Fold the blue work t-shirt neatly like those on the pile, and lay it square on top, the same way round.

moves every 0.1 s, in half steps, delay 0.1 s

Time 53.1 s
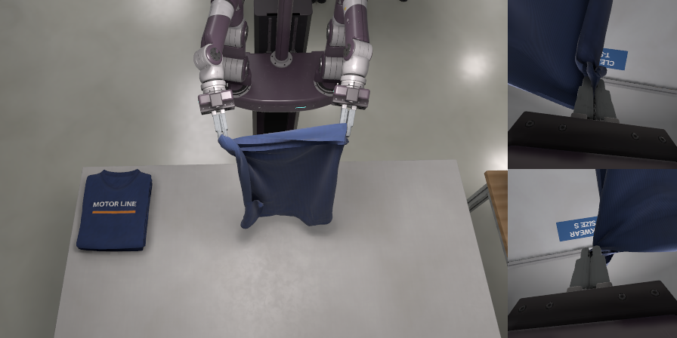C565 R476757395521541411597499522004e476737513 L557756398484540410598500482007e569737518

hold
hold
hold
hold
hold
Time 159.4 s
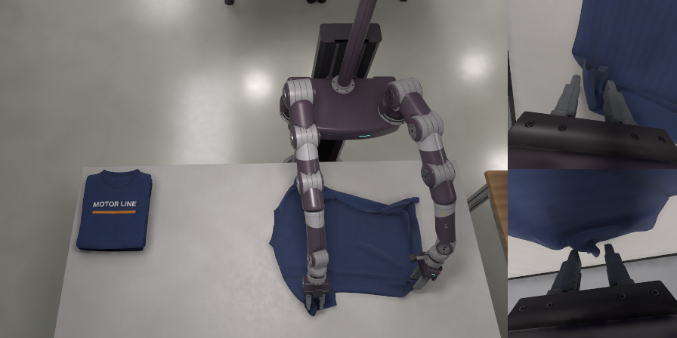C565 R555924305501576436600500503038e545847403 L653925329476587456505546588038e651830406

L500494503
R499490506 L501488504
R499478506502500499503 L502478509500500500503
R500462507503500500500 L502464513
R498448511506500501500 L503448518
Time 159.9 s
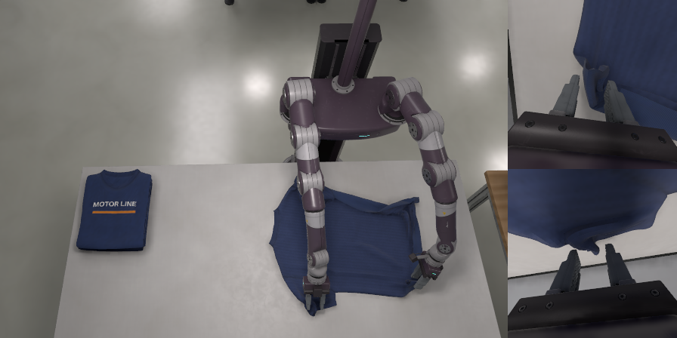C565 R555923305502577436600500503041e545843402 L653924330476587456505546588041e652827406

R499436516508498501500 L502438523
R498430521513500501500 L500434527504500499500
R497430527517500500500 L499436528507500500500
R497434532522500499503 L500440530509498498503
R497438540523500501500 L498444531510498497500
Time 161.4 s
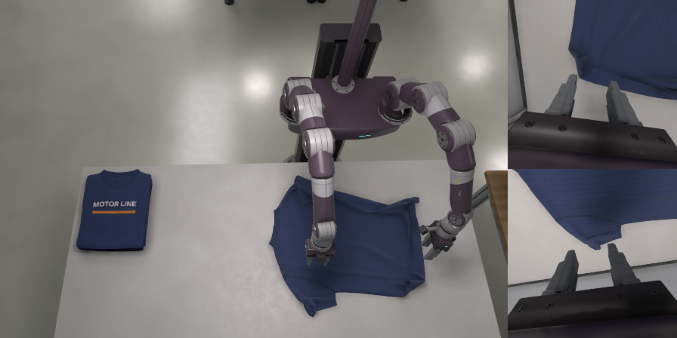C565 R552878344501598481600500503047e543777410 L652884352482594472506529596047e648780416

R493464605523500501500 L491478534510500497500
R493470592520500500500 L491484532509500498500
R495478574517500500500 L493492525507500500500
R495486551513500501500 L495496516
R498494531508500501500 L496498508
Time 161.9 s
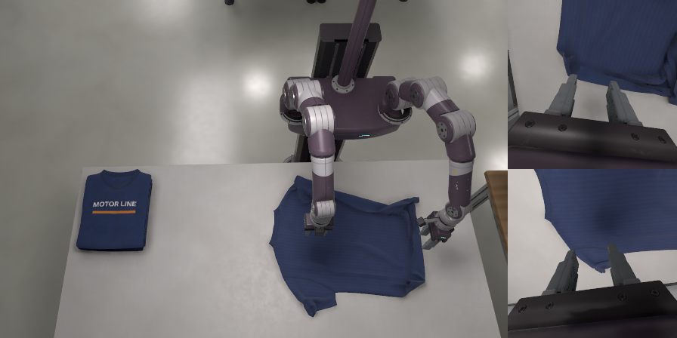C565 R551870367500600497600500503047e543766419 L650880359483596479505522597047e646775419

R499498516 L496498505502500499500
hold
R498498504502500499500
hold
hold
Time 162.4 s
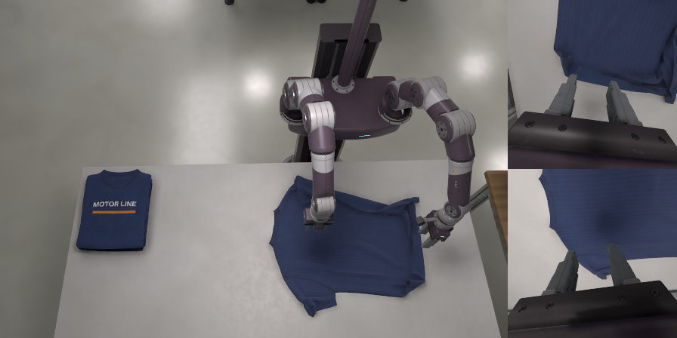C565 R551870369500600500600500503047e543765419 L650880360484597480505521598047e646775419

B499501500
B491506501
B479513501
B467521502
R507492512 B458527502
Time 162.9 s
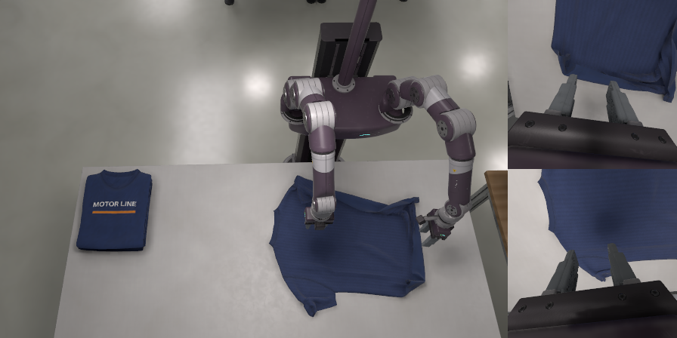C565 R553871374500600501600500503047e548765427 L652881365484597481505520598047e651774427

B452531502
B450532503
B452530503
B459526502
B469520501
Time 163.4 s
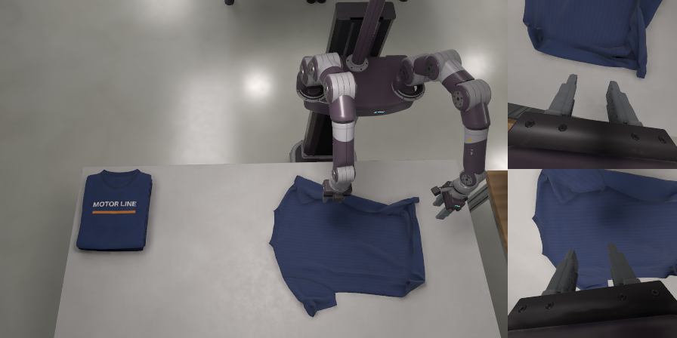C565 R571870400500600500600500504047e563766451 L671880392484597480504521598047e667775452

B481512501
hold
hold
hold
hold
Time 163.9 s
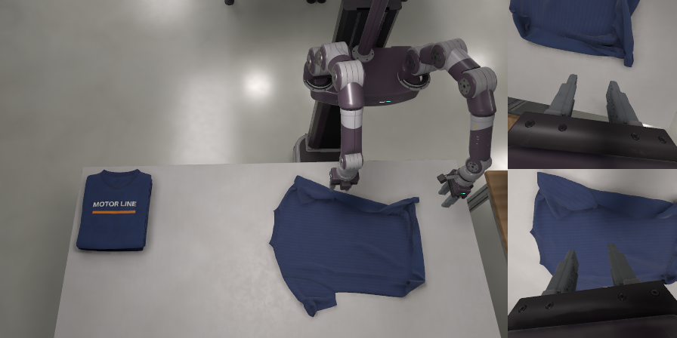C565 R575870406500600500600500504047e566766456 L674880399484597480504521598047e670775457

hold
hold
hold
hold
hold
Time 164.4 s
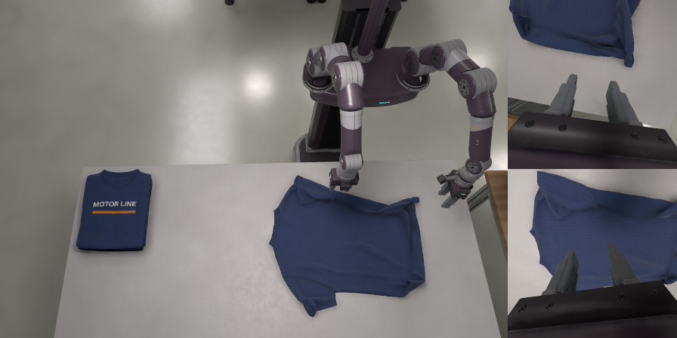C565 R575870406500600500600500504047e566766456 L674880399484597480504521598047e670775457

hold
hold
L498498501498498501500
L495498496498492504500
L488498491496484508500
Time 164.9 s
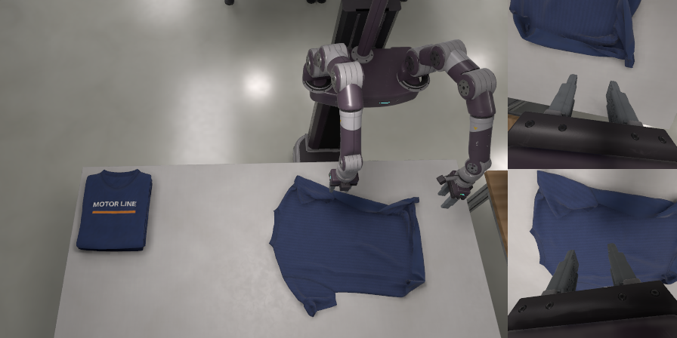C565 R575870406500600500600500504047e566766456 L674880398484596479503521598047e670775457

L483498483493474510500
L481500474491464514500
L479498468490456520500
L481498464489446523500
Re500504497 L489498461489436523500e496506491
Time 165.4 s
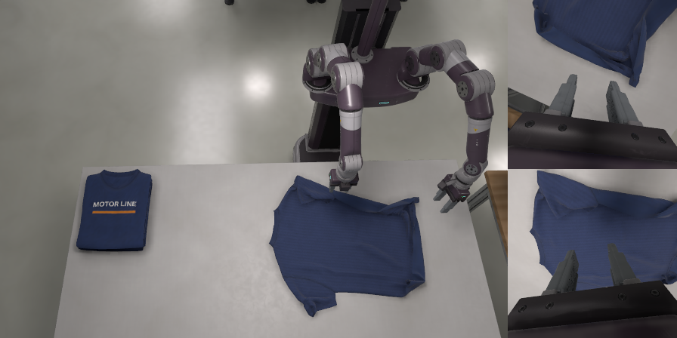C565 R575870406500600500600500504047e566766456 L670880392479592467470526592047e669777456

L497502462491426524500e497508490
L508506467493418528500e494510492
L517508475494412529500e494512492
L525514487499408528500e491512492
L531522502503404528500e491514492
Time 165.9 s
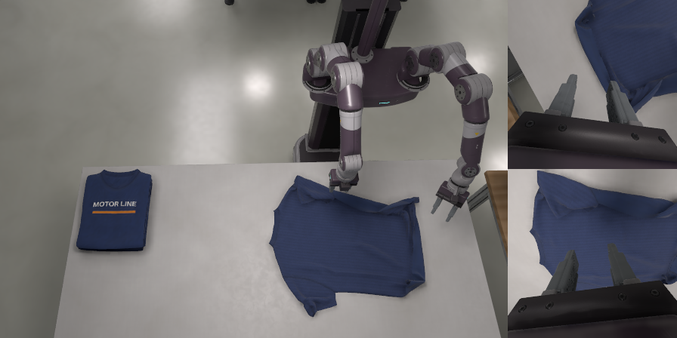C565 R575870406500600500600500504047e566766456 L671882383486586451417517553047e668778454

L533530518506400528500e491514492
Re500502497 L533536535510398527500e492512489
L528540551515400527500
L517544564519402526500
L505542571522406526500
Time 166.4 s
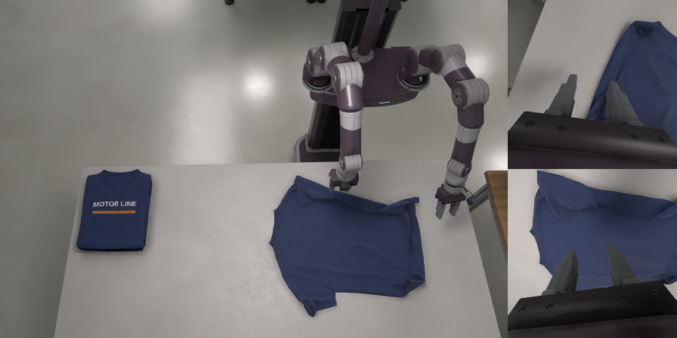C565 R575870406500600500600500504047e566766456 L679892391509590458409490459047e666782452

Re502502499 L493542578522412526500e493512490
L481538579522418523500e490514497
L471532576522424523500e490512497
L468524568523434521500
L466520558519444519500
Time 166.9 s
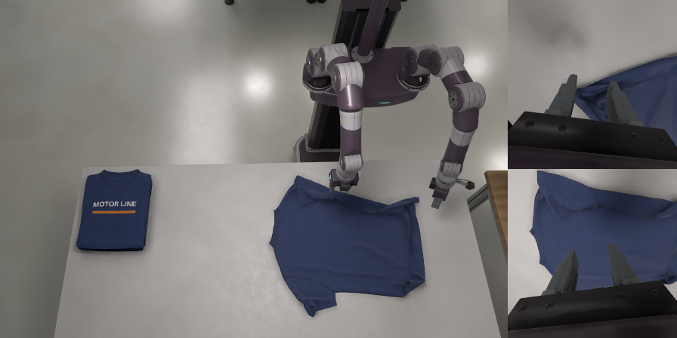C565 R575870406500600500600500504047e566766456 L676902410510598485466489407047e664784450

L466516548516452515500
L468512538515462514500
L477506527510474510500
L486502515505484506500
L494500509
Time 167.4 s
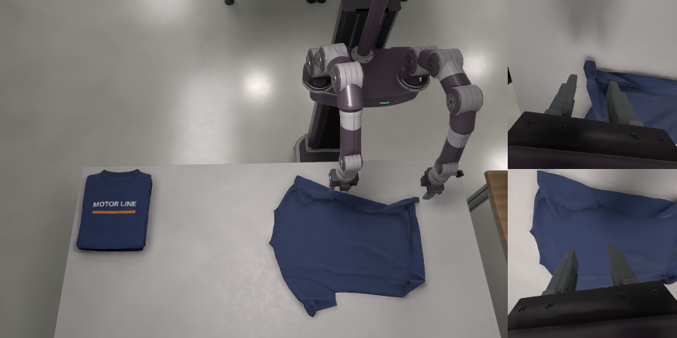C565 R575870406500600500600500504047e566766456 L669905419501600499500499400047e663785449

L498498504501498502500
hold
hold
R497502502500498500500
R495504504500494500500
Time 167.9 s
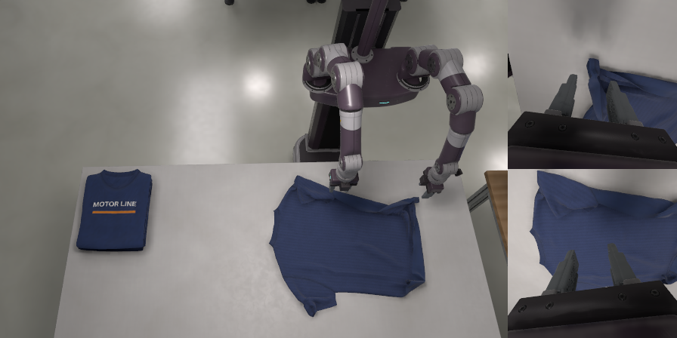C565 R575870406500600500600500504047e566766456 L668906420500600500503500400047e663785449

R489510506500486500500
R485514506500480500500
R480522507500472500500
R476526508500466500500
R472528509500464500500
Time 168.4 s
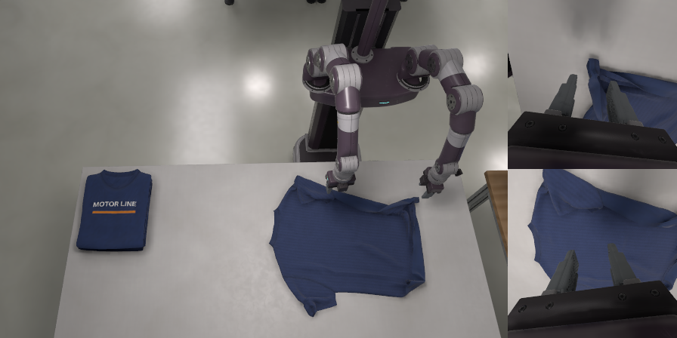C565 R572875407500600501597500522047e564768454 L668905420500600500503500400047e663785449

R472528509499464498500
R474528509497464500500
R474528509498464501500
R474528509500464500500
R473528507500464500500
